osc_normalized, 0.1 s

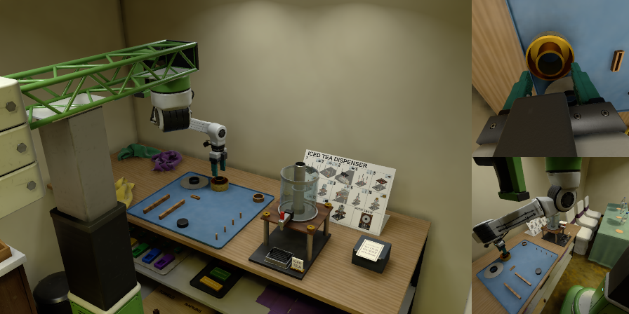R 839 157 101, 0 0 -100, -100 0 0, 65. Base. Camera -749 -924 1073, 77 47 -42, 52 -86 -2

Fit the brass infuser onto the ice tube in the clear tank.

[-0.003, -0.002, -0.071, 0.000, 0.000, 0.000, -0.38, 0.000, 0.000, 0.000]
